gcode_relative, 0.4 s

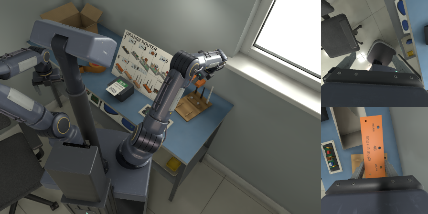R 530 -430 181, 23 25 -94, 74 -67 0, 58. L 279 299 213, 0 0 -100, 41 -91 0, 110. Base. Camera -443 -239 1119, 62 0 -79, 11 -99 8

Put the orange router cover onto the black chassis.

T1 G91 G1 X-100.3 Y2.5 Z-8.7 A0.2 B-0.1 C1.3 S47.8
